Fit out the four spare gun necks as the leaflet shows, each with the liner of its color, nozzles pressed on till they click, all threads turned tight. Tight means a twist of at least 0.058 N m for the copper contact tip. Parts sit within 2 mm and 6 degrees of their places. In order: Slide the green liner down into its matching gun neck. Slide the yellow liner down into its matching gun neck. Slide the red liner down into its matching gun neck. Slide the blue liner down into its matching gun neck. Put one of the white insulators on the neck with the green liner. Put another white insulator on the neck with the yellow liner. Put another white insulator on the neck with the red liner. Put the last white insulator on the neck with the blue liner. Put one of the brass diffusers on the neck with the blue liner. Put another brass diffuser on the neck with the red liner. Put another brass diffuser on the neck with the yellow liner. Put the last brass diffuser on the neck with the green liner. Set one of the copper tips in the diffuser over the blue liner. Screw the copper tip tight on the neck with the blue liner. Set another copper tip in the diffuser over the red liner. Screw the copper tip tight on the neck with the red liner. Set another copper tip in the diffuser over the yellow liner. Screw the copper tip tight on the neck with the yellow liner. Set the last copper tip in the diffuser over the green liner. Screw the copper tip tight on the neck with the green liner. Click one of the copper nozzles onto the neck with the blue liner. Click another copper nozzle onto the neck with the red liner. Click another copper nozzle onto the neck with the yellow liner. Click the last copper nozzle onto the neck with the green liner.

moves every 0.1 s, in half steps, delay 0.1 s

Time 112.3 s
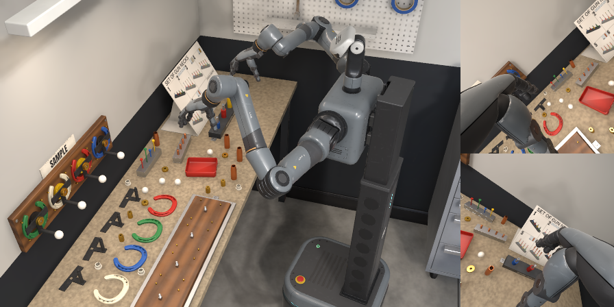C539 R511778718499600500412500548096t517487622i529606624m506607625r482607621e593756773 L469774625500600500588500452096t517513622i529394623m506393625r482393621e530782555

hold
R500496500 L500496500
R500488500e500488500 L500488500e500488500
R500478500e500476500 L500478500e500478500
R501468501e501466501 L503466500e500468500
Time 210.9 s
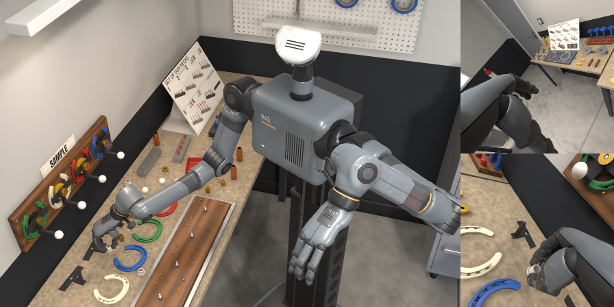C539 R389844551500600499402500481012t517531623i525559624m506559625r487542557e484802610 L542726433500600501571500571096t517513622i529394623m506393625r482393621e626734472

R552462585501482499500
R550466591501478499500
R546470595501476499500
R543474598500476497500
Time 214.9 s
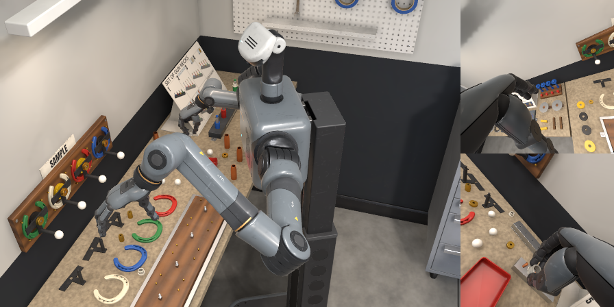C539 R452825687501600500400501504011t517531623i525559624m506559625r486543556e560781660 L437726463500600500599500514096t517513622i529394623m506393625r482393621e527734444

hold
hold
hold
R503500503500502500500
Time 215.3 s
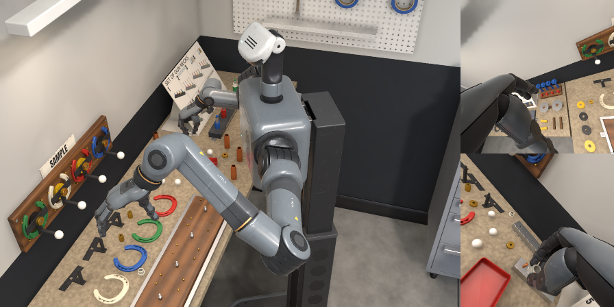C539 R451826687501600500400501504011t517531623i525559624m506559625r486543556e560781660 L436726463500600500599500514096t517513622i529394623m506393625r482393621e528734444

R511498524500512500500
R521498549500522500500
R529498572500526503500
R535498586500526503500
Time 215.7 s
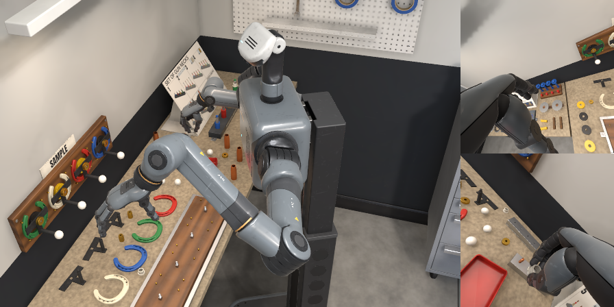C539 R454825693501600500401501513011t517531623i525559624m506559625r486543556e561781659 L436726463500600500599500514096t517513622i529394623m506393625r482393621e528734444

R540498596501526501500
R542496597501528501500
R542496597501528501500
R542496597500528500500
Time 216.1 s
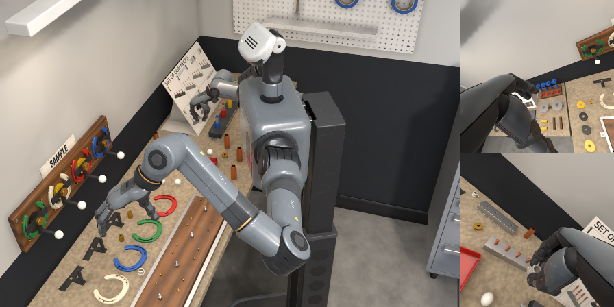C539 R461825710499600500405499530011t517531623i525559624m506559625r486543556e562780659 L437726463500600500599500514096t517513622i529394623m506393625r482393621e527734444

R539496597501526501500
R539496597501526501500
R542496597501528501500
R542496597501528501500
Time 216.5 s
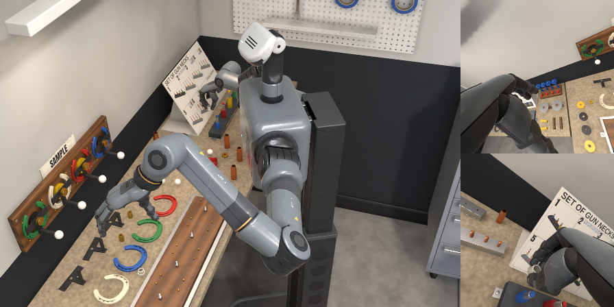C539 R471824734498600500414498551011t517531623i525559624m506559625r486543556e560779663 L436726463500600500599500514096t517513622i529394623m506393625r482393621e527734444

R540498596503526500500
R539496597503526500500
R540496599501528501500
R540498596501528501500
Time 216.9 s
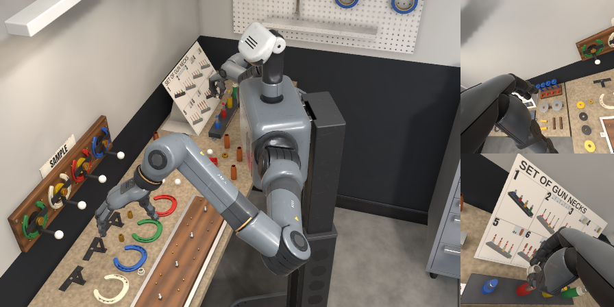C539 R480823756498600501427498568011t517531623i525559624m506559625r486543556e556778669 L437726463500600500599500514096t517513622i529394623m506393625r482393621e527734444

R538500592503526500500
R534502585503526500500
R529510569503528500500
R522518550503526500500
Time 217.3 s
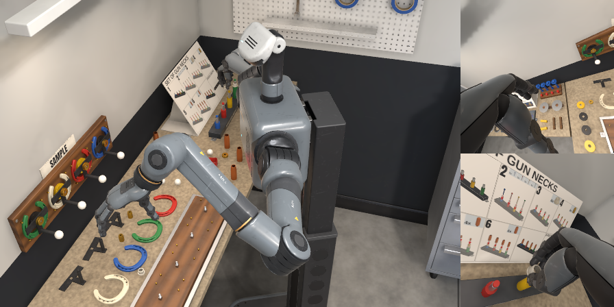C539 R489823776497600502442497581011t517531623i525559624m506559625r486543556e548776677 L437726464500600500599500514096t517513622i529394623m506393625r482393621e527734444

R511526526503518500500
R503530508
R500520500
R499506499
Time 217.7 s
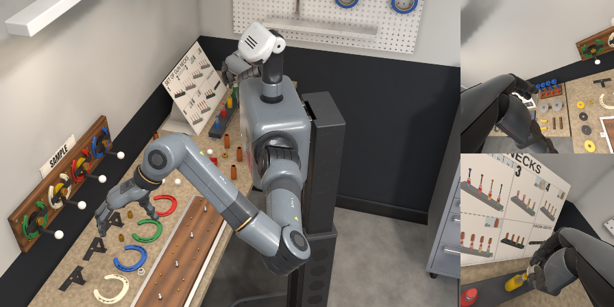C539 R492829783497600503454496589011t517531623i525559624m506559625r486543556e543777679 L436726464500600500599500514096t517513622i529394623m506393625r482393621e527734444

hold
hold
R499504501503502500500
R499506501
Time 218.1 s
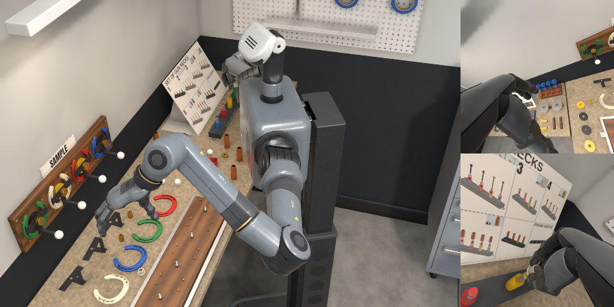C539 R492830783497600504454495588011t517531623i525559624m506559625r486543556e543777679 L437726463500600500599500514096t517513622i529394623m506393625r482393621e527734444

R499508501
R501508501
R500506500
R500506500
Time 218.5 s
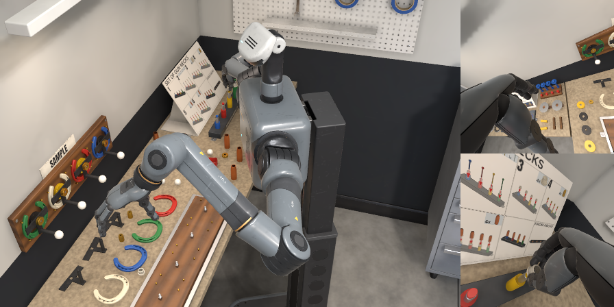C539 R492831783497600504454495589011t517531623i525559624m506559625r486543556e542778679 L436726463500600500599500514096t517513622i529394623m506393625r482393621e527734444

R500508500
R500508500
R500508500
R500508500
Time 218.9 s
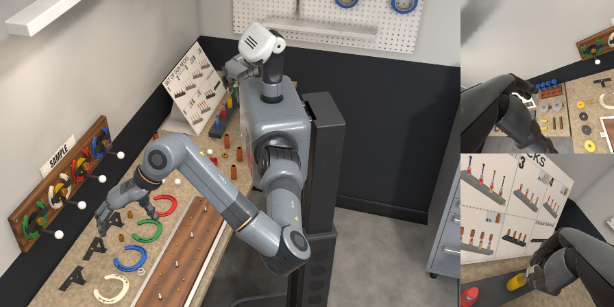C539 R492833783497600505454495589011t517531623i525559624m506559625r486543556e541778679 L436726463500600500599500514096t517513622i529394623m506393625r482393621e527734444

R501508499
R501508499
R500506500
R500506500
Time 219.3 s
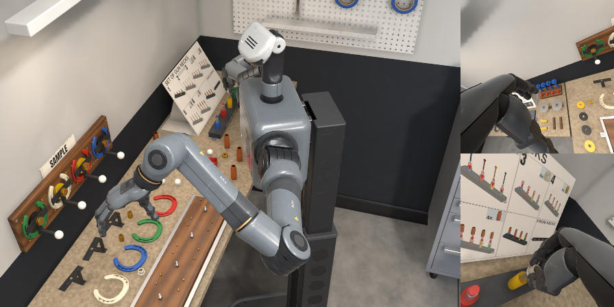C539 R492835783497600505454495589011t517531623i525559624m506559625r486543556e541779678 L436726463500600500599500514096t517513622i529394623m506393625r482393621e527734444

hold
R500502500
hold
hold
R500508500
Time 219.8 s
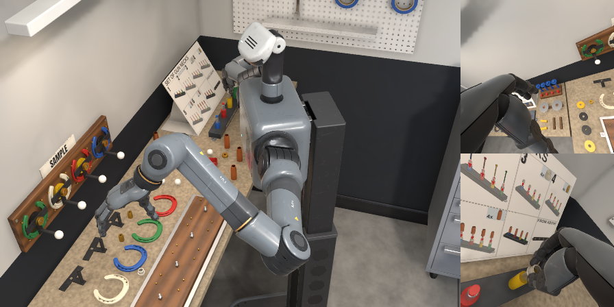C539 R492835783497600505454495589011t517531623i525559624m506559625r486543556e541779678 L436726463500600500599500514096t517513622i529394623m506393625r482393621e527734444

R500516500
R500522500
R500524500
R500522500
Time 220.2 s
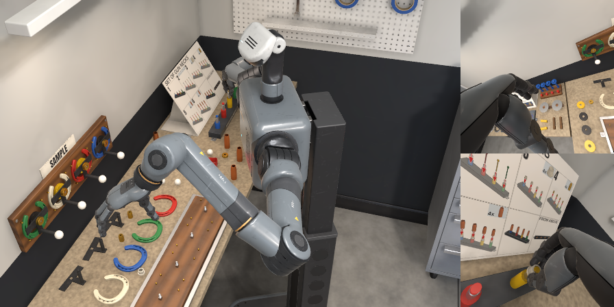C539 R492838783497600504454495589011t517531623i525559624m506559625r486543556e539780678 L436726463500600500599500514096t517513622i529394623m506393625r482393621e527734444

R500518500t502508498i499494498m500496499
R500512500t501503499i500498499m500499499
Rt500499500i500501500m500501500
R500502500i500501500m500502500
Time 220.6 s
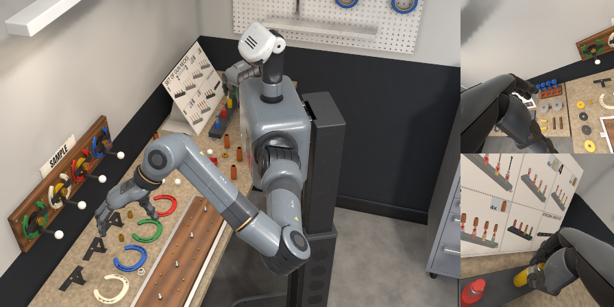C539 R492843783497600505454495589012t517531623i525559624m506559625r486543556e538780678 L436726463500600500599500514096t517513622i529394623m506393625r482393621e527734444

Rt500498500i500502500m500502500
Rt500498500i500502500m500503500
Rt500494500i501507500m500507500r500499502
Rt500496500r500499505
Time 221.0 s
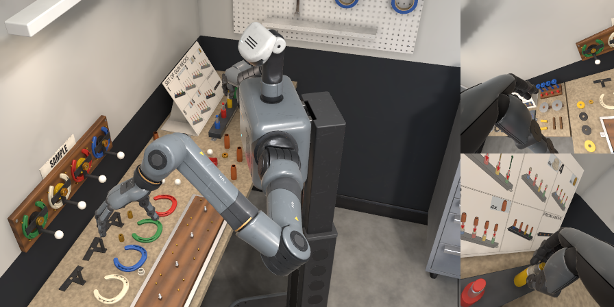C539 R492843783497600505454495589017t517528623i525561624m506562625r486543556e538780678 L436726463500600500599500514096t517513622i529394623m506393625r482393621e527734444

Rt500498500r500498506
R500496500i500502500r500498506
R500474500r500499505
R500452497i500501500m500501500
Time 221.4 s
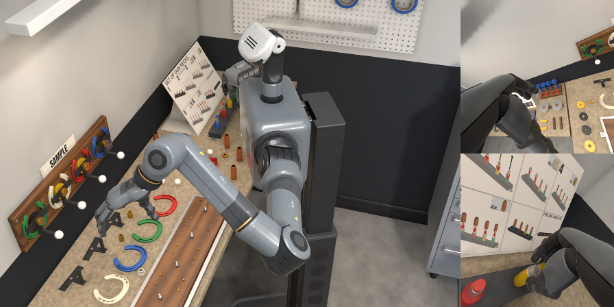C539 R491843783497600505454495589027t517525623i525568624m506568625r487540563e538780678 L436726463500600500599500514096t517513622i529394623m506393625r482393621e527734444

R498444493500494500500r500500502
R495446485500486500500
R482460460500476500500
R470478432499470499500
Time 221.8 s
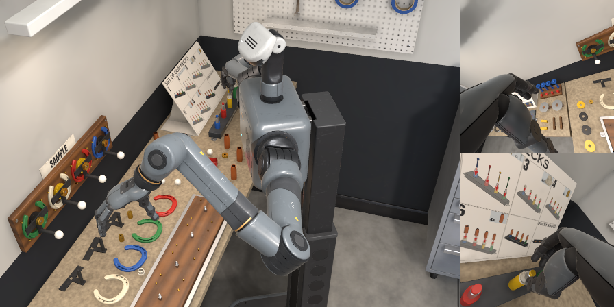C539 R491832782497600505450494586028t517525623i525569624m506569625r487540566e543778678 L436726463500600500599500514096t517513622i529394623m506393625r482393621e527734444

R460490413500466497500
R456500403500466497500
R455506397499466499500
R455506397499466499500
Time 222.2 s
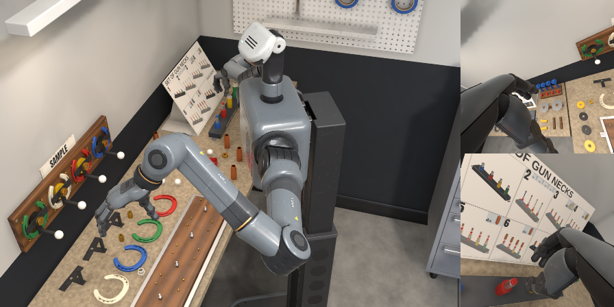C539 R483829764498600505431495572028t517525623i525569624m506569625r487540566e552779671 L436726463500600500599500514096t517513622i529394623m506393625r482393621e527734444

R454506399499466499500
R454506399499466499500
R454508399500464500500
R454506399500464500500
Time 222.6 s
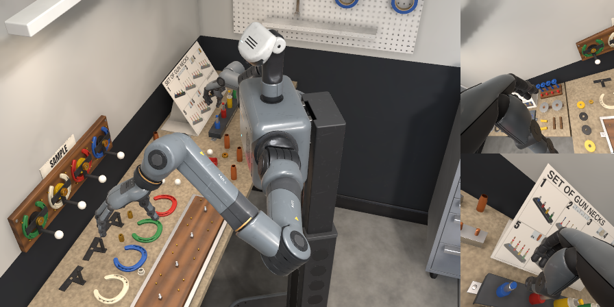C539 R473829742498600505415496552028t517525623i525569624m506569625r487540566e558780665 L437726463500600500599500514096t517513622i529394623m506393625r482393621e527734444

R457506399499466499500
R457506399499466499500
R457506399499466499500
R457506399500466500500
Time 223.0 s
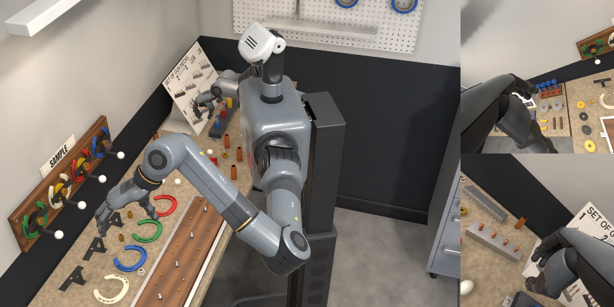C539 R463831720498600505404496528028t517525623i525569624m506569625r487540566e561780661 L436726463500600500599500514096t517513622i529394623m506393625r482393621e527734444

R460506399500466500500
R460506399500466500500
R461504397500466500500
R464504397500466500500
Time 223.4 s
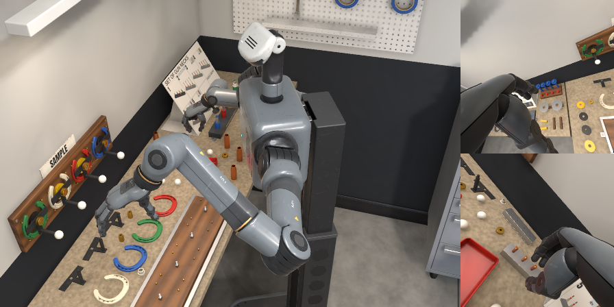C539 R454832697497600505400497502028t517525623i525569624m506569625r487540566e562780661 L436726463500600500599500514096t517513622i529394623m506393625r482393621e527734444

R464506397500466500500
R464506397500466500500
R467504397501466499500e472516507
R468504404500470500500
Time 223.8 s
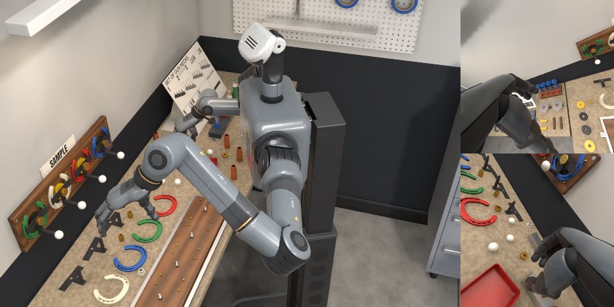C539 R446833675496600505403497477028t517525623i525569624m506569625r487540566e558781663 L437726463500600500599500514096t517513622i529394623m506393625r482393621e527734444

R481502440500482500500
hold
R500500500
hold
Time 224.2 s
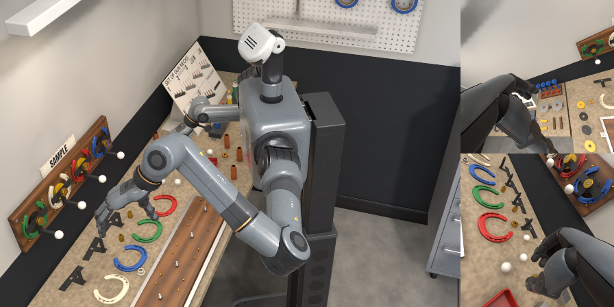C539 R442833661496600506407498463028t517525623i525569624m506569625r487540566e554784663 L436726463500600500599500514096t517513622i529394623m506393625r482393621e528734444

R498500493499498501500
R486502455500486500500
R475504415501472499500
R469504397501466499500
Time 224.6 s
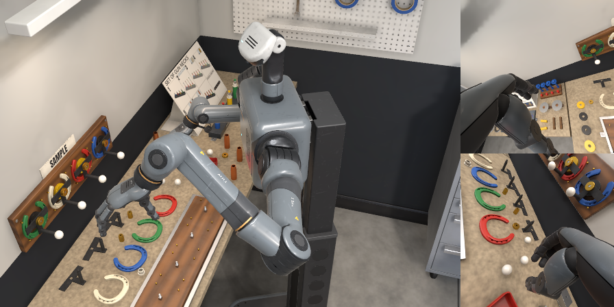C539 R441834657495600505409498459028t517525623i525569624m506569625r487540566e553784664 L437726464500600500599500514096t517513622i529394623m506393625r482393621e527734444

R471504392500466500500
R475504394500466500500e445526501
R476504395501466501500
R475504394500466503500
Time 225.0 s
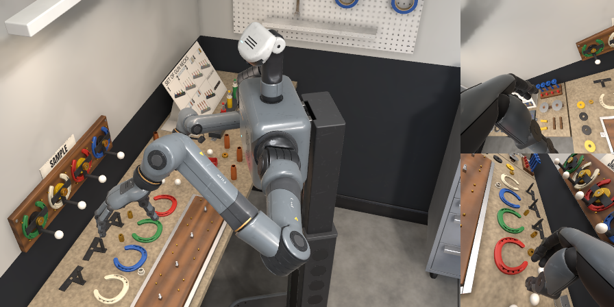C539 R434835634495600505423499437028t517525623i525569624m506569625r487540566e541789666 L436726463500600500599500514096t517513622i529394623m506393625r482393621e527734444

R475506394500466500500
R478504393500466500500
R478504393500468500500e427524477
R478504393499468501500e425524470
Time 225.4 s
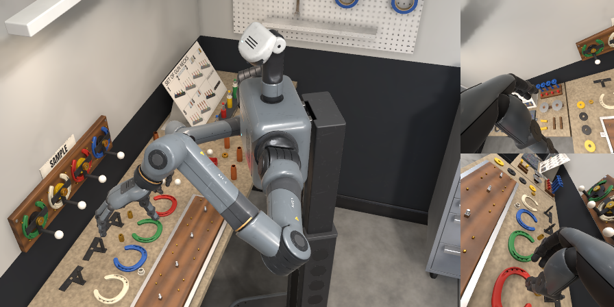C539 R429836610493600505442500419028t517525623i525569624m506569625r487540566e526794665 L437726463500600500599500514096t517513622i529394623m506393625r482393621e528734444

R479504392499466501500e422518467
R481504393499466501500e420514463
R481504393500466503500e420510457
R481504393501466501500e418506450
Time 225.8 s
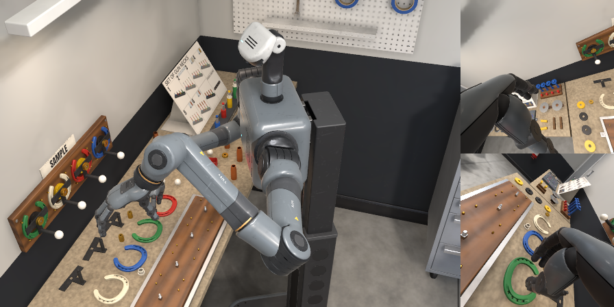C539 R424837587491600503464500407028t517525623i525569624m506569625r487540566e508799657 L437726463500600500599500514096t517513622i529394623m506393625r482393621e528734444

R479502392500466500500
R481504393499466501500
R481508393499468501500
R481514396499468501500
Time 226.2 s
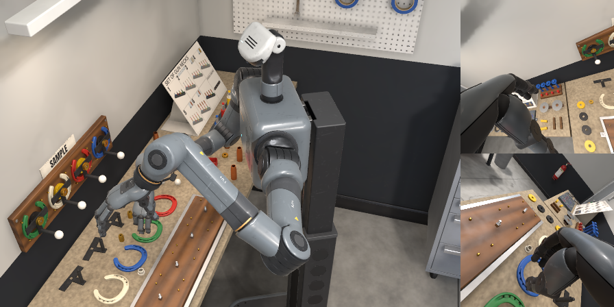C539 R419838563490599502490501401028t517525623i525569624m506569625r487540566e490799646 L436726463500600500599500514096t517513622i529394623m506393625r482393621e528734444

R483520403500466503500
R485530421500466503500
R490538442499468501500
R496540469497474500500e463478475
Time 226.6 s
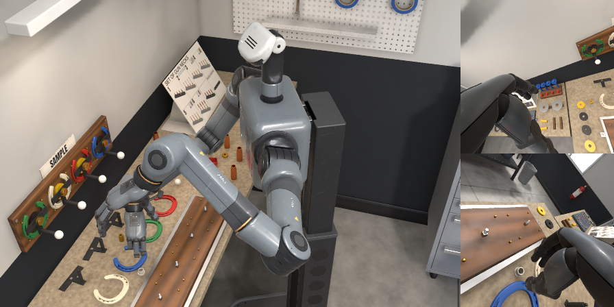C539 R415843542488599500515502401028t517525623i525569624m506569625r487540566e475794631 L436726463500600500599500514096t517513622i529394623m506393625r482393621e528734444

R499536489499482501500e474484493
R499522501499492501500
hold
hold
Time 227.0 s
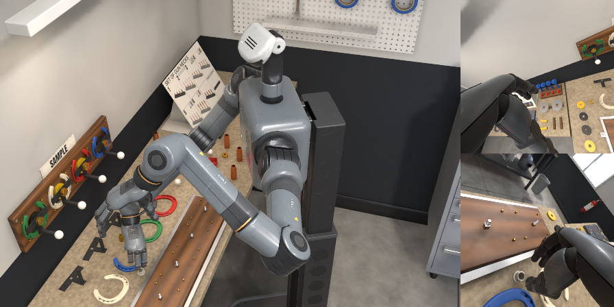C539 R414850538488599498529501404028t517525623i525569624m506569625r487540566e469791627 L436726463500600500599500514096t517513622i529394623m506393625r482393621e527734444

R500500500
R500504500
R500516500
R500532500499500499500e494494497
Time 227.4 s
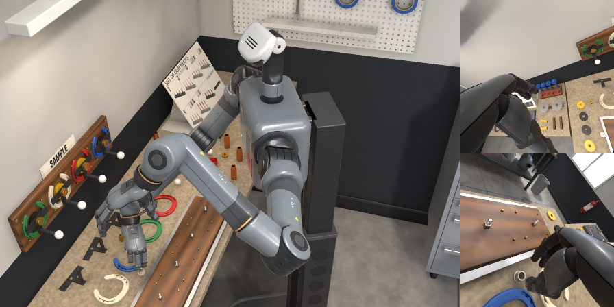C539 R414850538488599497529501404028t517525623i525569624m506569625r487540566e469791627 L437726463500600500599500514096t517513622i529394623m506393625r482393621e527734444

R499542499e489490498
R496544502e493494493
R499538501e499500489
R503530500t500502500i500498500m500497500
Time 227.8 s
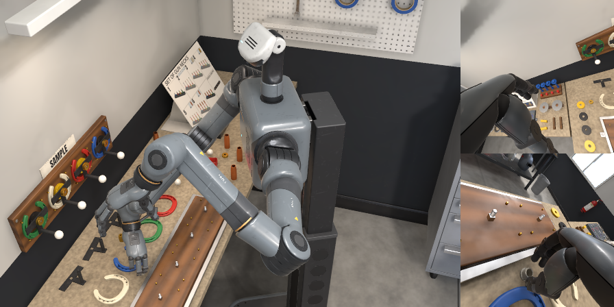C539 R414859538488599497529500404028t517525623i525569624m506569625r487540566e468790625 L436726463500600500599500514096t517513622i529394623m506393625r482393621e527734444

R501518501500502500500t500505500i500496500m500495500
R500508500i500496500m500495500
Rt500503500i500496500m500495500
Rt500503500i500496500m500495500
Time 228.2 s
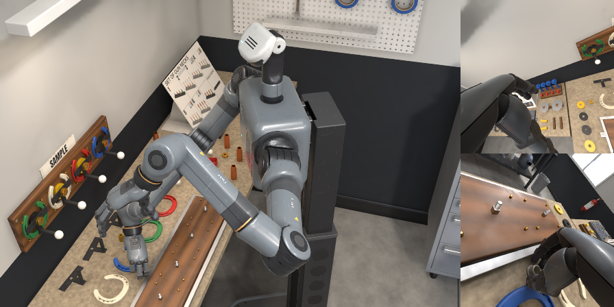C539 R414863538489599497528500404020t517529623i525565625m506565625r487540566e468790624 L437726463500600500599500514096t517513622i529394623m506393625r482393621e527734444

Rt500503500i500496500m500494500
Rt500504500i500495500m500494500
Rt500499500i500495500m500500499
Rt500502500i500499500m500498499
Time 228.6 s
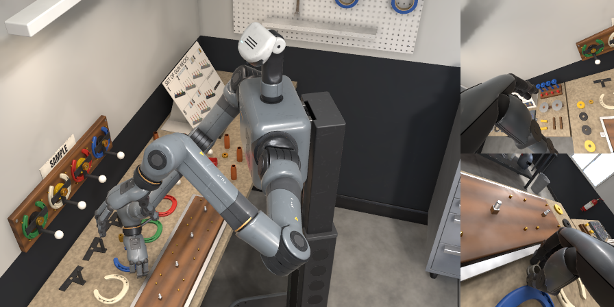C539 R414863538488599497528500404013t517530624i525561625m506559626r487540566e468790624 L436726463500600500599500514096t517513622i529394623m506393625r482393621e527734444

Rt500508498i500498499m500495498r500500499
Rt501512497m500494498r500500497
Ri500497499
Ri500496498m500493497r500500497
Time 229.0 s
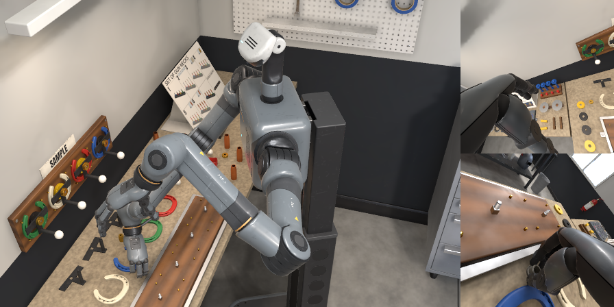C539 R414863538488599497528500404012t517531624i525560625m506559625r487540565e468790624 L436726463500600500599500514096t517513622i529394623m506393625r482393621e527734444

R500498500r500500497
R500480503500508500500r500500497
R500460506500518500500
R504448514500526500500i500496499r500500497
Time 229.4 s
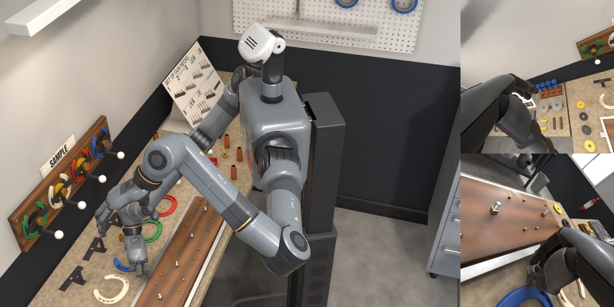C539 R414861538488599497526500403012t517532624i525560624m506559625r487540561e469790625 L436726463500600500599500514096t517513622i529394623m506393625r482393621e527734444

R504442525500530500500
R506444541500532500500
R510448552500532500500t501512497i500495499m500492497r500501499
R512456565500532500500t501513496i500494498r500501499
